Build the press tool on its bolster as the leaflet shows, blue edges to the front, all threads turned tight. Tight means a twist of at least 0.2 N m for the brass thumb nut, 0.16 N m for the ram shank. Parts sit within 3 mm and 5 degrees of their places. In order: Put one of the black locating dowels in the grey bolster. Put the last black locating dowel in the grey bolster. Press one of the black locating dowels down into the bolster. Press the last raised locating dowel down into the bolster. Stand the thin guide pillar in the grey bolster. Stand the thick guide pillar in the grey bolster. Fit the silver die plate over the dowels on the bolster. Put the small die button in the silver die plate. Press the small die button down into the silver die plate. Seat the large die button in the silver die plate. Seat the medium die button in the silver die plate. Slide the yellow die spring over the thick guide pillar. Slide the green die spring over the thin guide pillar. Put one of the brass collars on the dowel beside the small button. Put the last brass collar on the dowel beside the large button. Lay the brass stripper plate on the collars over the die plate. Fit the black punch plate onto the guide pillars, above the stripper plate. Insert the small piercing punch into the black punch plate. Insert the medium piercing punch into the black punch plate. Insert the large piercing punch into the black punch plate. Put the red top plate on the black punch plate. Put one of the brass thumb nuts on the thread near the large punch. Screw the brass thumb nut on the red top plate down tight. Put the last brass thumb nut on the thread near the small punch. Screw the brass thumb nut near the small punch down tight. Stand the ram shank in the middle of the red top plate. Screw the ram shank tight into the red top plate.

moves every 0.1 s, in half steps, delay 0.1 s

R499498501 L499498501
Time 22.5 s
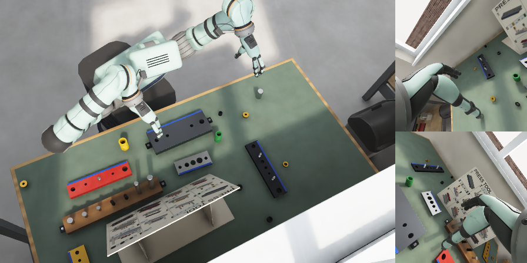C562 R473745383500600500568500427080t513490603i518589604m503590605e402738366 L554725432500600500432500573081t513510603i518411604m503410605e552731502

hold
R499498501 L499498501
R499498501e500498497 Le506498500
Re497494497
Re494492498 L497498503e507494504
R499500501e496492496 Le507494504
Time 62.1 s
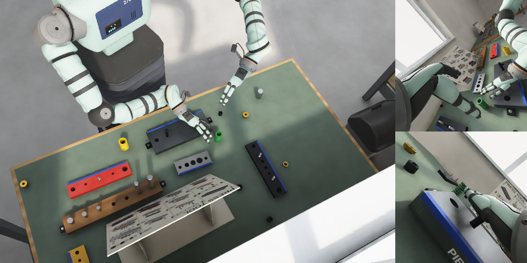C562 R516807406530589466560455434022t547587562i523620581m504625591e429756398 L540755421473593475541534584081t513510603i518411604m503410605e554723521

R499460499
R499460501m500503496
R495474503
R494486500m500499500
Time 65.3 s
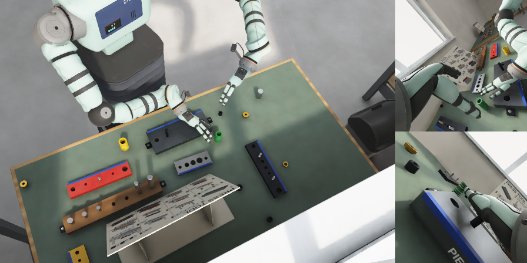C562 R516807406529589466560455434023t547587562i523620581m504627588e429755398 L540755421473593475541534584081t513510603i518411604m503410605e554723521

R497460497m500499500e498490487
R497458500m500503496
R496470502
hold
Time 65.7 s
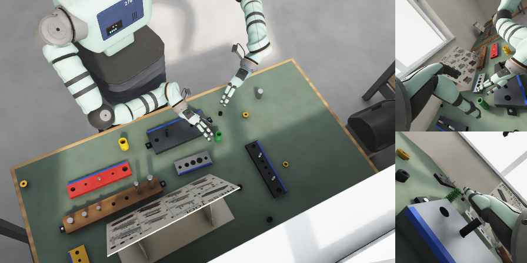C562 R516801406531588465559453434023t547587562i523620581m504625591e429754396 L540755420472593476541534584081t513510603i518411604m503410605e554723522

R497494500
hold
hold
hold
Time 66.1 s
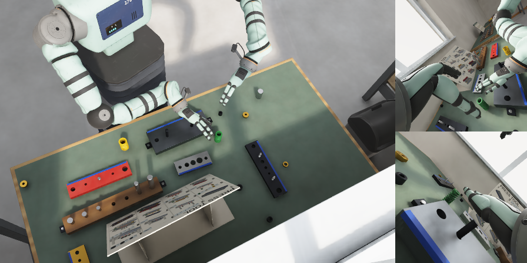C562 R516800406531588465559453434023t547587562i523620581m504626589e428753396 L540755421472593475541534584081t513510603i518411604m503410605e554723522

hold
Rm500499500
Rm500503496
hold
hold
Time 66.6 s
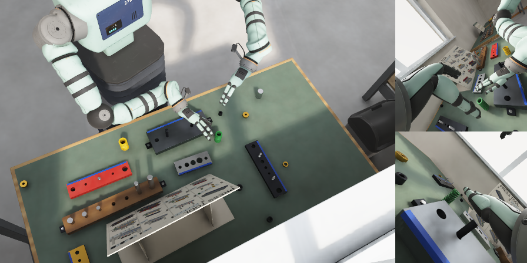C562 R516800406531588465559453434023t547587562i523620581m504625590e428753396 L540755421473593475541534584081t513510603i518411604m503410605e554723522

Rm500503496
hold
Rm500499500
Rm500503497
hold
R493496499
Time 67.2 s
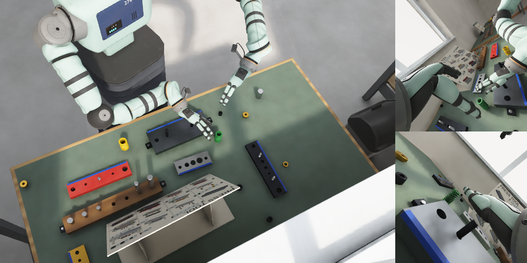C562 R516800406531588465559453434023t547587562i523620581m504625590e428753396 L540755421472593475541534584081t513510603i518411604m503410605e554723522

R480496493m500500499
R464498484m500500499
R445498475e456494469
R432498472m500499500e445490465
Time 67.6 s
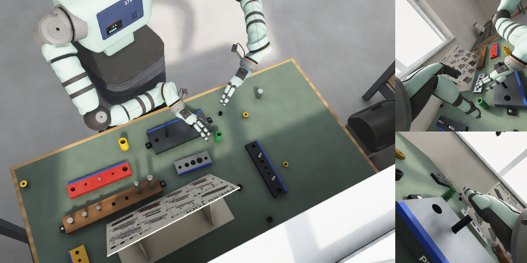C562 R513800405531588465559453434023t547587562i523620581m504627588e425754393 L540755421472593475541535584081t513510603i518411604m503410605e554723522

R427498468m500503496e440490466
R430498468e440488468
R442504475e450490478
R458508481e467492487
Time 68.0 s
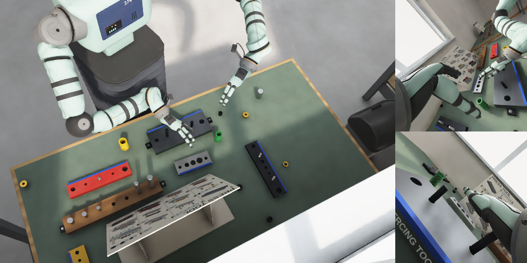C562 R499800398532588465559453434023t547587562i523620581m504625591e411751385 L540755421472593475541534584081t513510603i518411604m503410605e554723522

R477514490
R491518498
R499516501
R499516501
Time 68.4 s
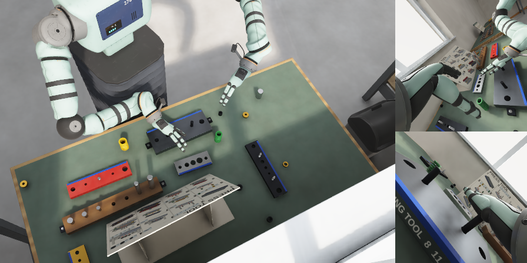C562 R491803394532588465558453434023t547587562i523620581m504626589e406751384 L540755421473593476541534584081t513510603i518411604m503410605e554723522

R499520501
R499522499m500499500
R499526499t499500500m500503496
R500528500
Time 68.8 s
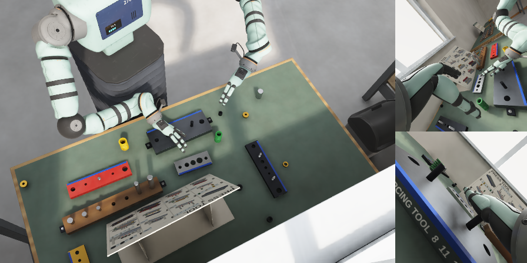C562 R491805395531588465559453434023t547587562i523620581m504626590e406752385 L540754421473593475541534584081t513510603i518411604m503410605e554723522

R500526500
R499522499m500503496
R499522499
R499520499m500499500
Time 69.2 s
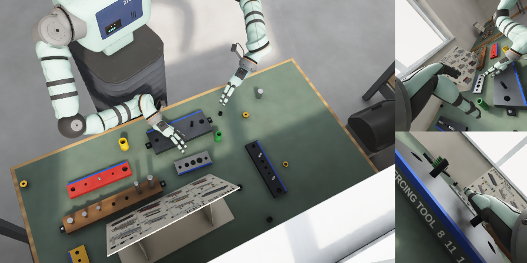C562 R491807395531589465559454434023t546587562i523620581m504626589e407753385 L539754421473593475541534584081t513510603i518411604m503410605e554723522

R499504499m500503497e504500501
R500486500
R501472499t499501500
R499468501t498501500m500500499
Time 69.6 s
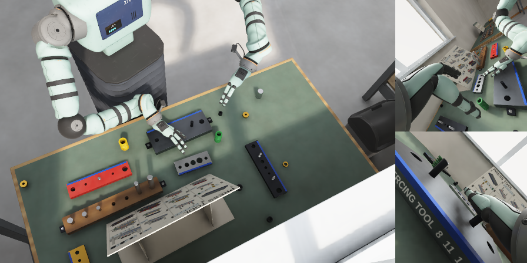C562 R491807394530589466559454434024t546587562i523620581m504627588e407752385 L540755420472593476541534584081t513510603i518411604m503410605e554723521

R497478503t501500500m500500499
hold
Rm500499500
R499498499m500503496
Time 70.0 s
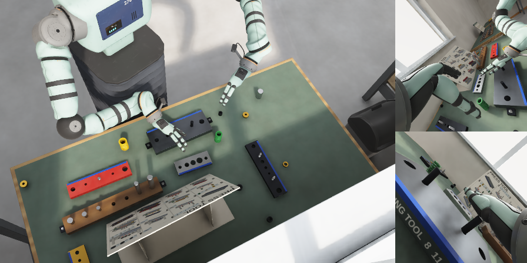C562 R491802395531588465559453434023t546587562i523620581m504626590e406751384 L540754421473593475541534584081t513510603i518411604m503410605e554723522

hold
hold
hold
hold
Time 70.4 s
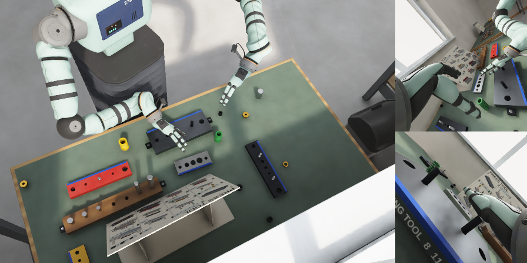C562 R491803394531588465559453434023t547587562i523620581m504626589e406751384 L540755421473593476541534584081t513510603i518411604m503410605e554723522

hold
R499498501
hold
R499498501
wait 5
R499482501
R499462501e501484490
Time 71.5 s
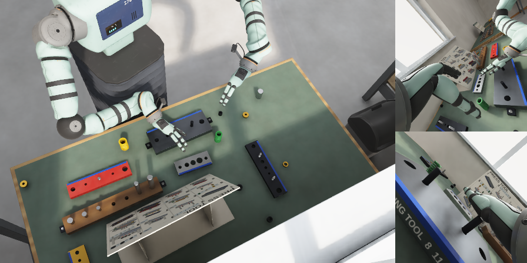C562 R492803395531588465559453434023t547587562i523620581m504626589e406751384 L540755421473593476541534584081t513510603i518411604m503410605e554723522

R497434500e499474483
R497414500e497472482
R499416501e499474483
R500428500e502478489
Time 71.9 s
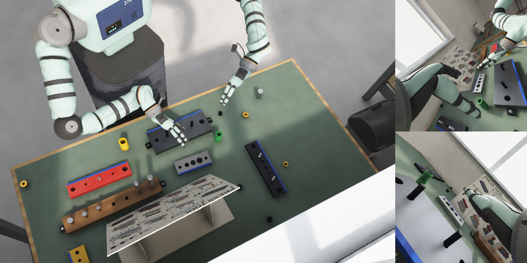C562 R491790395531588465559453434023t547587562i523620581m504626589e405747381 L540755421472593476541534584081t513510603i518411604m503410605e554723522

R499448499e501484493
R499468501e502490494
R499484501
hold
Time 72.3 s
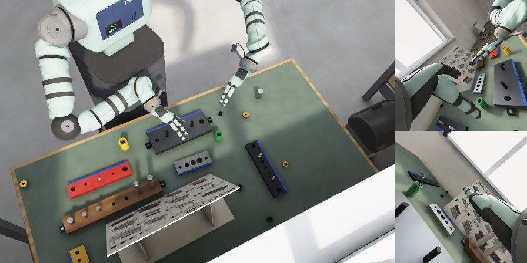C562 R492778395531588465559453434023t547587562i523620581m504626589e405743379 L540755421472593476541534584081t513510603i518411604m503410605e554723522

hold
hold
Rt503498501i500499502
Rt516484510i499492509m500498501
Rt518460525i498484515m501485510
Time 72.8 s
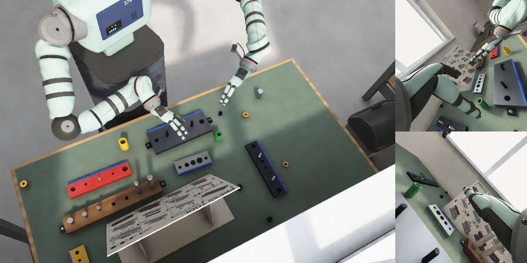C562 R492778394531588465559453434024t548586563i523620582m504626589e406743379 L540755421473593476541534584081t513510603i518411604m503410605e554723522

Rt500436537i498477517m502475513
Rt464424533i498478514m501469511
Rt453441519i499484509m501478505
Rt463461504
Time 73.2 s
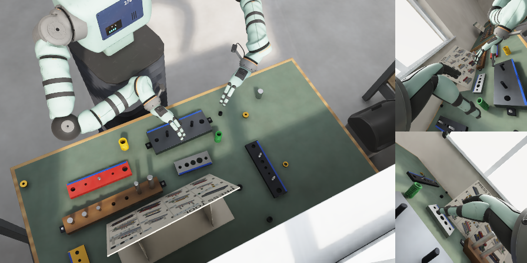C562 R492778394531588465559453434067t544516604i520595601m505596604e406743379 L540755421473593476541534584081t513510603i518411604m503410605e554723522

Rt482481498
hold
R493494493501502501500t494506500i500494501m500494500
R486488480504502504500t496514501i500489501m500489500
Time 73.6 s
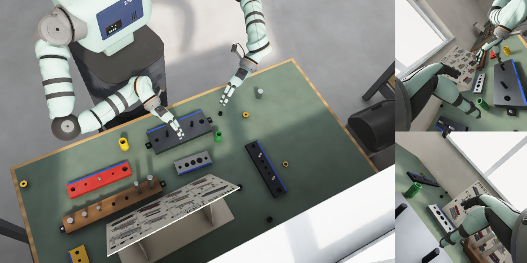C562 R492778394531588465559453434080t516490604i520589604m506589605e406743379 L540755421473593476541534584081t513510603i518411604m503410605e554723522

R476480458509506508500t497515501i500488501m500487501
R462470432513510512500t499512500i500488500m500487500e451446470
R449466415516512512500t500511500i500489500m500488500e441426470
R448462408518512513500t500512500i500489500m500488500
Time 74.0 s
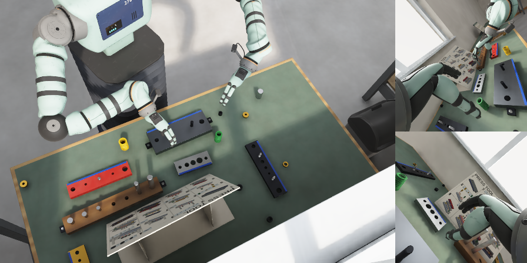C562 R485773382523593471558463427054t513507605i520574606m505574605e399736375 L540755421472593475541534584081t513510603i518411604m503410605e554723522

R447460406519512514500t500506500i500489500m500489500
R447460406519514514500t500503500i500495500m500495500
R448462408518514513500m500499500
R449462410519514512500t500504499i500498499m500498499
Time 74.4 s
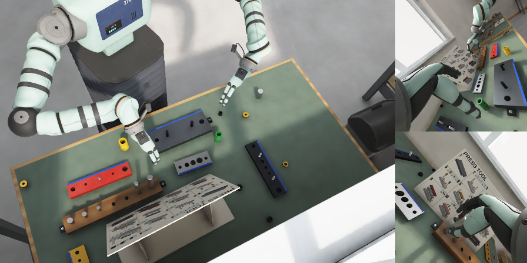C562 R473765362511598483553480417035t513515605i520563606m505563605e385719371 L540755420473593476541534584081t513510603i518411604m503410605e554723522

R454468416518512510500t500501500i500498500m500498500
R460476430516510509500t500502500i500498500m500498500
R470494449512508508500t500506499i500496500m500497500
R481518470509506505500t500501500i500499500m500500501
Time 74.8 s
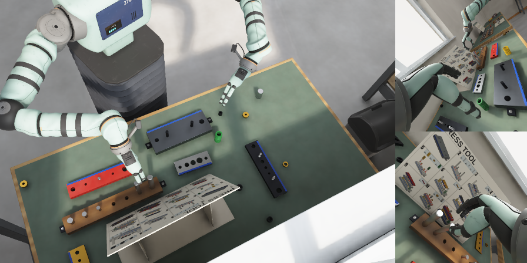C562 R463760345502600496547496412031t513517605i520561605m505561605e377710371 L540755420473593476541534584081t513510603i518411604m503410605e554723522

R489530485507504504500i500501500m500501500
R496526496m500501500
R499516501i500501500
R500506503
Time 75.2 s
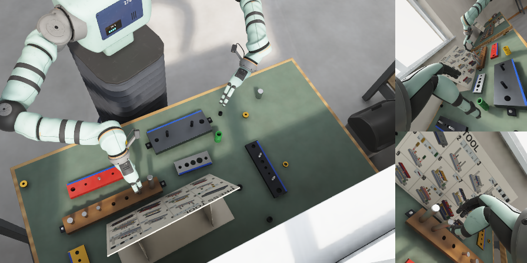C562 R461766341500600501545501410030t513518604i520561605m505561605e377712371 L540755420473593476541534584081t513510603i518411604m503410605e554723522

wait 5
R500496503
hold
hold
hold
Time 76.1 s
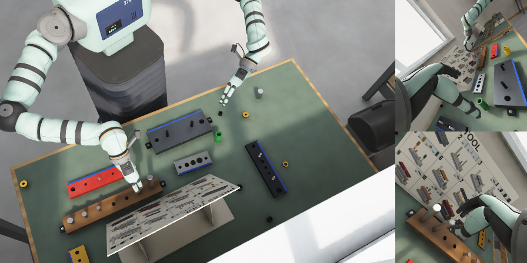C562 R462767341500600501545501411030t513518605i520561605m505561605e377712371 L540755420473593476541534584081t513510603i518411604m503410605e554723522

R499496501
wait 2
R499514501e507502498
R499532501
R499544501497502500500
R499548501
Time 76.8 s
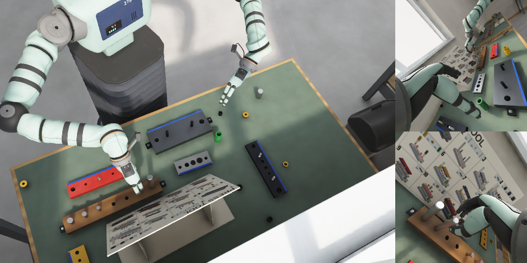C562 R462772341500600500544500410030t513518605i520561605m505561605e378713371 L540755420473593476541534584081t513510603i518411604m503410605e554723522

R497540503
R497524503
R499510501
hold
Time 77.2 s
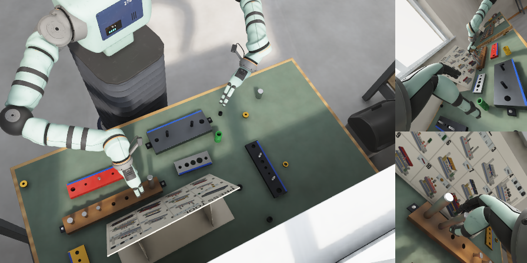C562 R462780341500600500544500410030t513518605i520561605m505561605e378718372 L540755420473593476541534584081t513510603i518411604m503410605e554723522

hold
Rt500503500i500497500m500497500
Rt500505500i500495500m500495500
Rt500505500i500495500m500495500
Rt500505500i500495500m500495500
Rt500504500i500495500m500495500
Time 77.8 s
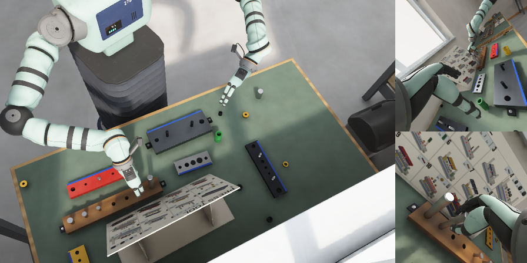C562 R462780341500600499544500410022t513522605i520557605m505557605e379719372 L540755420473593476541534584081t513510603i518411604m503410605e554723522

Rt500504500i500495500m500495500
Rt500504500i500495500m500495500
Rt500505500i500495500m500495500
Rt499500500m500495500
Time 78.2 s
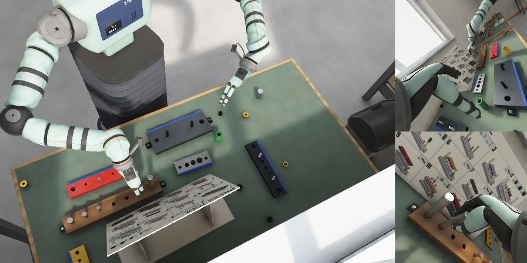C562 R462780341500600499544500410012t513526605i520551606m505551605e379719372 L540755420473593476541534584081t513510603i518411604m503410605e554723522

Rt500504499i500498499m500498499
Rt501511496i499496498m500496497
Rt502519493i498493497m499494496
Rt502516495
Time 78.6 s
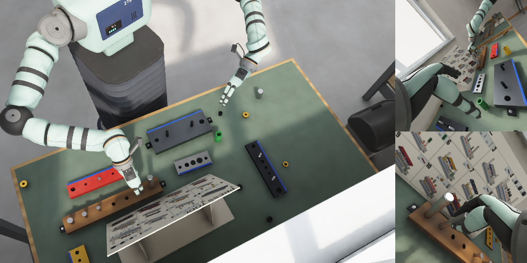C562 R462780341500600499544500410010t513527605i520550605m506549605e379719372 L540755420473593476541534584081t513510603i518411604m503410605e554723522

Rt501515495
Rt501514495
Ri499492497
Rt501515495
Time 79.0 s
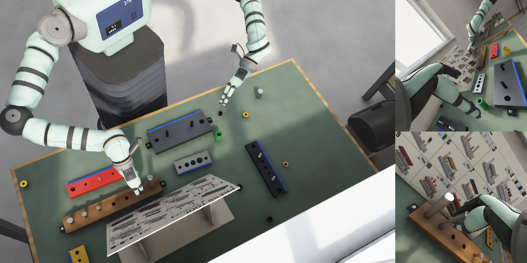C562 R462780341500600499544500410008t513528604i520550605m505549605e379719372 L540755420473593476541534584081t513510603i518411604m503410605e554723522

R500494503
R500480503t501516494i499491497m500493497
R499462504i498491497
R499440507
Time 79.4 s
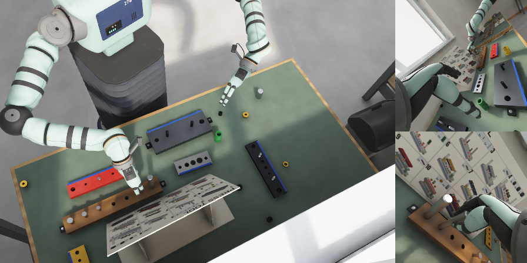C562 R462778341500600499544500410007t513529604i521550605m505548605e379718371 L540755420473593476541534584081t513510603i518411604m503410605e554723522

R501420514i498490497
R508416534
R512428556
R518456580
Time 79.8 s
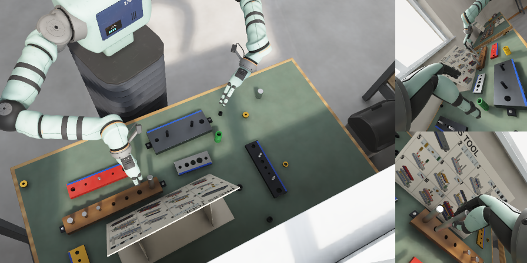C562 R463762346500600499544499410007t513529604i521550606m505548605e377711371 L540755420473593476541534584081t513510603i518411604m503410605e554723522

R523482598
R525504608
R525516610
R527520612
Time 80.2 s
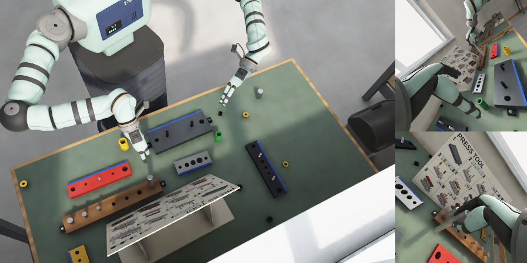C562 R468760368500600499544499410007t512529604i521550606m505548605e383709370 L540755420473593476541534584081t513510603i518411604m503410605e554723522

R524520609
R520522598t502515495i497489496
R518524580503500500500
R512532553
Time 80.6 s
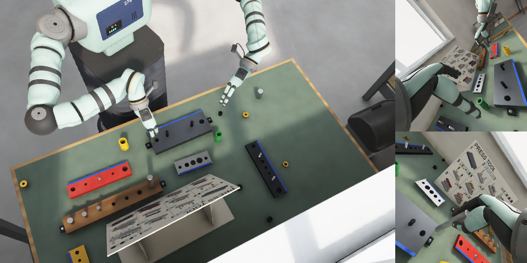C562 R473765388500600499544499410007t512529604i521550606m505548605e399714370 L540755420473593476541534584081t513510603i518411604m503410605e554723522

R503540527
R498534511
R497522503
R497510500
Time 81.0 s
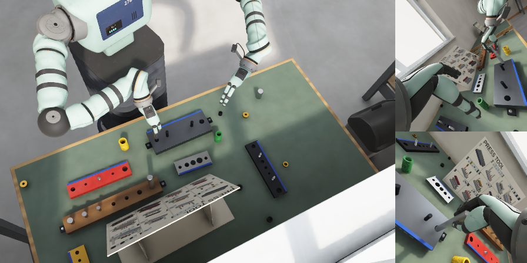C562 R474773395500600500544500410007t512529604i521550606m505548605e405720371 L540755421473593476541534584081t513510603i518411604m503410605e554723522

hold
hold
hold
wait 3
R496494504491500495500t503516494i497489495
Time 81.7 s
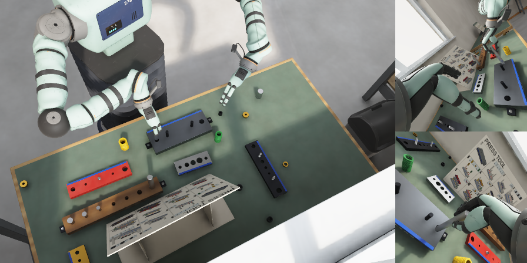C562 R474775395500600500544500410007t512529604i521550606m505548605e405721371 L540755421473593476541534584081t513510603i518411604m503410605e554723522

R493494505487500491500
R495496503491500495500
R497498503
R499502501
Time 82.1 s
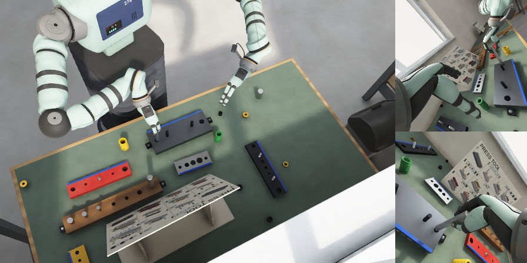C562 R474775395504600494544493410007t513529604i520550605m505548605e405722371 L540755421473593476541534584081t513510603i518411604m503410605e554723522

R497506500
R497506500
R499504501
R497502503m500495498
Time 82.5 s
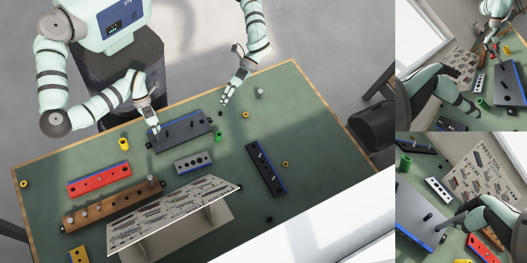C562 R474776395504600494544492410007t513529604i520550605m505548605e405723372 L540755421473593476541534584081t513510603i518411604m503410605e554723522

hold
hold
hold
hold
R497498500500500503500
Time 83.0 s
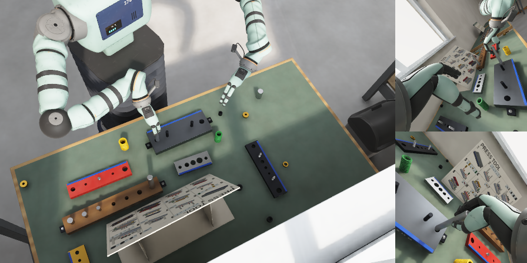C562 R474776395504600493544492410007t513529604i520550605m505548605e405723372 L540755421473593476541534584081t513510603i518411604m503410605e554723522

R497494500500500506500
R499494501
R499494501t501515494i498488495
hold
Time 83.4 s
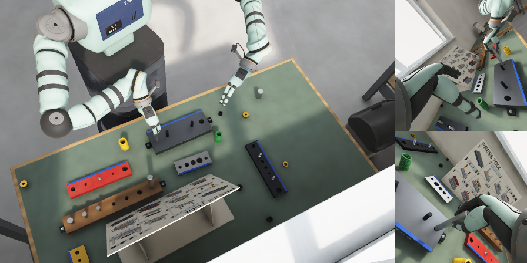C562 R474776395501600494544494410007t513529604i520550605m505548605e406722372 L540755420472593476541534584081t513510603i518411604m503410605e554723522

hold
hold
hold
hold
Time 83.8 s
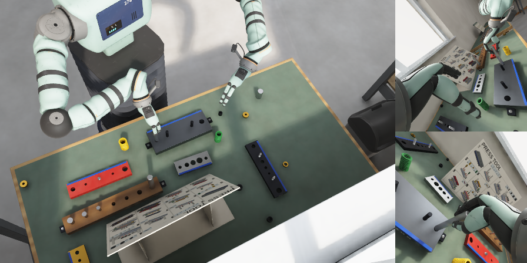C562 R474776395501600494544494410007t513529604i520550605m505548605e406722372 L540755421473593476541534584081t513510603i518411604m503410605e554723522

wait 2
R499494501500500503500
hold
R500498503499500501500
R500502503
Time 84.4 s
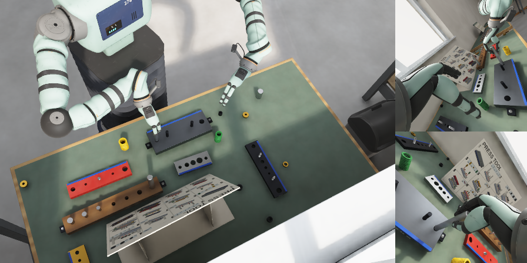C562 R474776395500600494544494410007t513529604i520550605m505548605e407722372 L540755421473593476541534584081t513510603i518411604m503410605e554723522

R499502501
R497502500
hold
R497498503
